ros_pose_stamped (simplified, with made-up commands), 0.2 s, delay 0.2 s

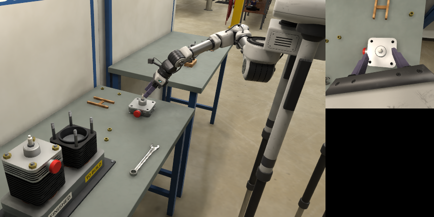R 720 -37 110, 54 19 -82, 33 -94 0, 66. Base. Camera 242 1099 695, 28 -83 -48, -93 -36 8
pose: {position: {x: 0.7204, y: -0.0367, z: 0.1099}, orientation: {x: -0.940, y: -0.160, z: -0.297, w: 0.050}}
gripper: {position: 0.0657}
base: {forward: 0.0000, left: 0.0000, turn_left: 0.000}

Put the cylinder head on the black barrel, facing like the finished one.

pose: {position: {x: 0.7383, y: -0.0307, z: 0.0672}, orientation: {x: -0.940, y: -0.159, z: -0.299, w: 0.052}}
